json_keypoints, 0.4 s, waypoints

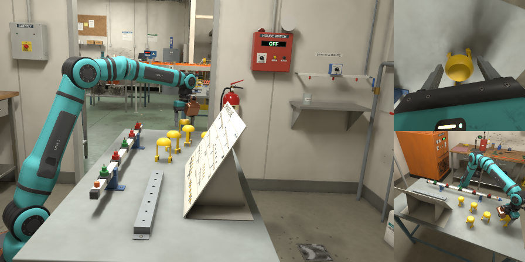R 532 629 72, 0 0 -100, 79 62 0, 80. Camera 865 -1007 446, -16 96 -24, 98 17 4
{"arm": {"points": [532.1, 629.2, 192.5, 492.6, 598.0, 72.7, 571.0, 659.9, 72.3]}}

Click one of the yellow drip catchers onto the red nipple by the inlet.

{"arm": {"points": [532.2, 628.2, 183.9, 508.4, 609.5, 63.9, 556.1, 647.1, 64.0]}}
